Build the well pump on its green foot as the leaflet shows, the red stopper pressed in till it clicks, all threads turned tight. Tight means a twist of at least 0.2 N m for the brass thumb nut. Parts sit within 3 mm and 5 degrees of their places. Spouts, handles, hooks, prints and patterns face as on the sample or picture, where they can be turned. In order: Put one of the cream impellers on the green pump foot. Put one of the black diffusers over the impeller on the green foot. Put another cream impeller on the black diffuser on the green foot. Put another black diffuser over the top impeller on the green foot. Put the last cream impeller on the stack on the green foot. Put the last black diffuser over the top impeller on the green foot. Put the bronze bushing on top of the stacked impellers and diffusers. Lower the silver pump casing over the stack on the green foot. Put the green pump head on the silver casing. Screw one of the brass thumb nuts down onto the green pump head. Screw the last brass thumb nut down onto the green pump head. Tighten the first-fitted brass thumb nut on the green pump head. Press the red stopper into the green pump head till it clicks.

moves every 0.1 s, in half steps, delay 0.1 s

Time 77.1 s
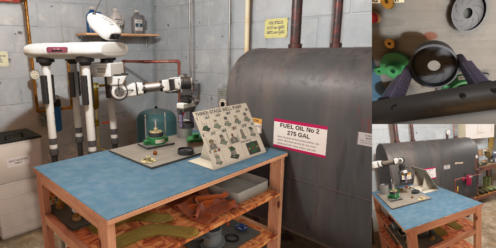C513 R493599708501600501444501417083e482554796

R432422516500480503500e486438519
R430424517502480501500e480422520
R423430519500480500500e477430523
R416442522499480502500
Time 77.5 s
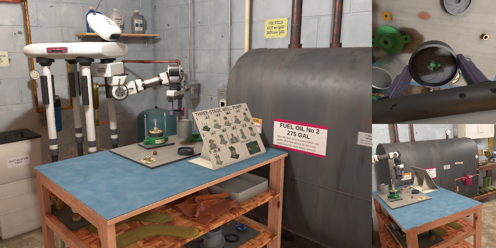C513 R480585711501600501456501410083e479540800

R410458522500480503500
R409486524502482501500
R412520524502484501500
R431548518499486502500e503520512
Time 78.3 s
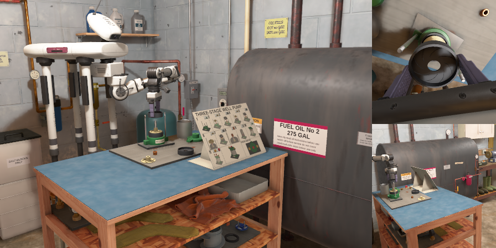C513 R455594718500600501474501404083e477541805

hold
hold
hold
R500512500502500501500
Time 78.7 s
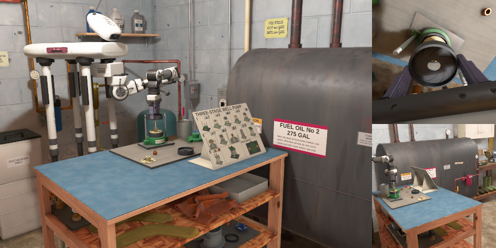C513 R455595718500600501474501404083e478542805

R503526500
R501538498
R500542500
R499542502
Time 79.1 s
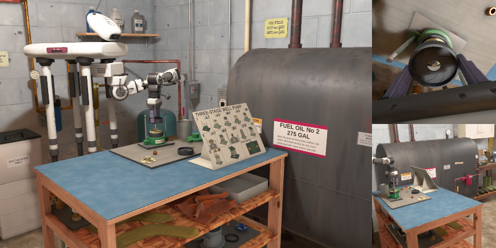C513 R455602718500600502474501404083e479545805

R500538500
R500530500
R500520500
R500514500
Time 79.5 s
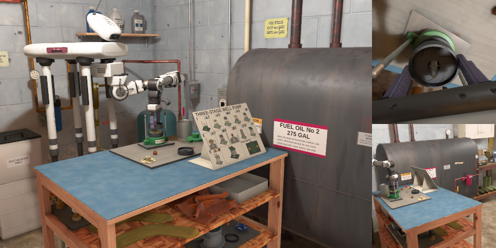C513 R455609718500600502474501404083e479548805

R500514500
R500514500
R500516500
R498514499
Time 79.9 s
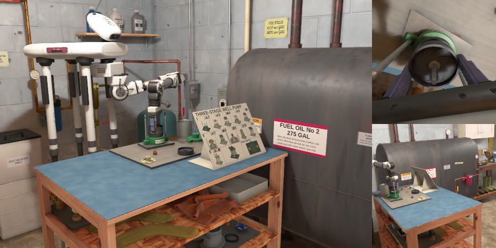C513 R455612718500600502474502404083e480549804

R498512499
R500508500
hold
hold
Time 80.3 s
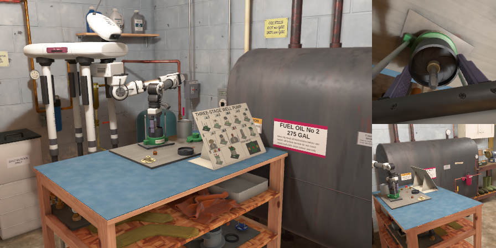C513 R455614718500600501474501404083e480550804

R500502500500500500513
hold
hold
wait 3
R500492500
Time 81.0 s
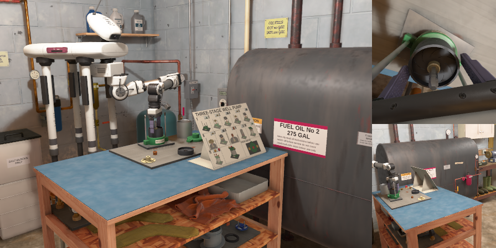C513 R455614718500600501474501404096e480550804

R502478501
R501458498
R499438494
R499426479500498500500
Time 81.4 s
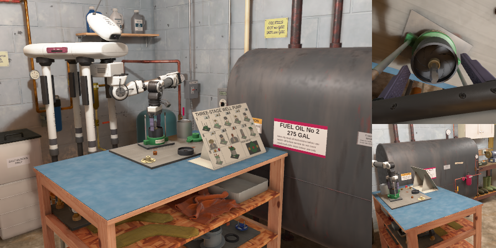C513 R455608718500600501474501404096e479546804

R499422454
R497440428502498501500
R496472406500496500500
R494504395500494500500
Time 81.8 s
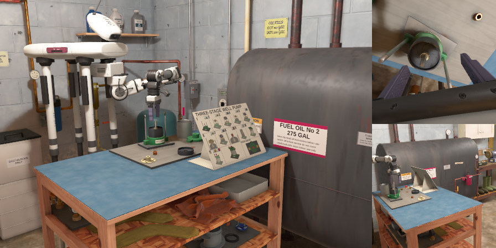C513 R454593704500600501476501403096e480539789

R495522394
R496536396500496500500
R496546399498494499500
R495554401498494499500
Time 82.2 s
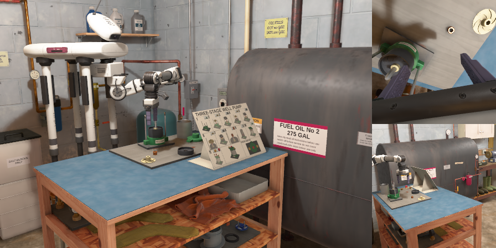C513 R453599684500600502479502402096e480541766

R495558404498496499500
R495558404498496499500
R496558406498496499500
R496560412498496499500
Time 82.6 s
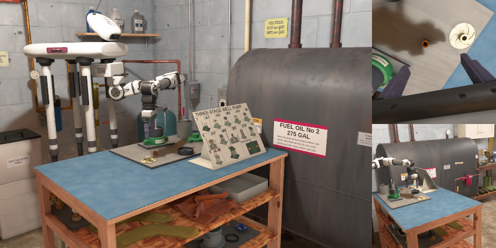C513 R452610663500600502482502402096e477548747

R496560422
R498552443498498499500
R498540466
R501526486
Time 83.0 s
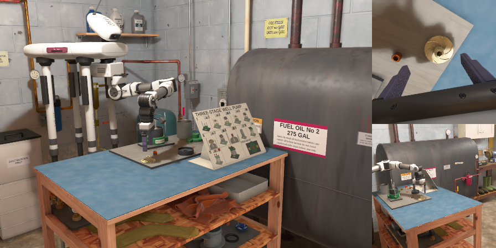C513 R451621649501600502484502401096e472555735

hold
R501502498
hold
hold
R500512500500500500460
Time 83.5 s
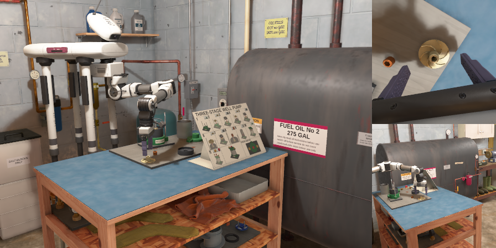C513 R451623648501600501484501401096e472555734

R502522501500500500460
R500532500500500500460
R500534500
R500528500500500500460
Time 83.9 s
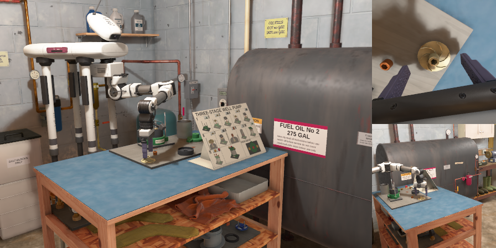C513 R451629648501600501484501401076e472558734

R501518498500498500462
R500510500
hold
hold
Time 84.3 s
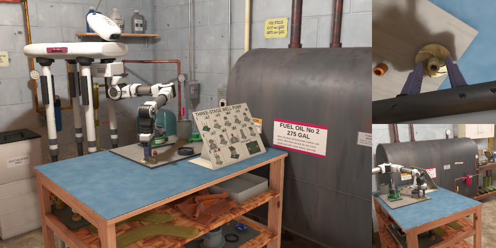C513 R451632648501600501485501401038e472560734

hold
hold
hold
R500500500500502500476
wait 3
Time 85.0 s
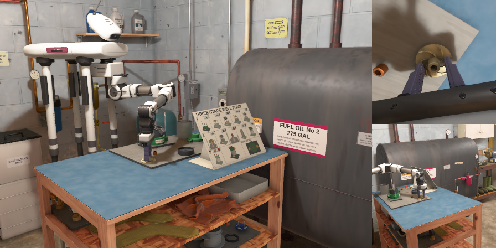C513 R451632648501600501484501401030e472560734

hold
hold
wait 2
R500494500
R500482503
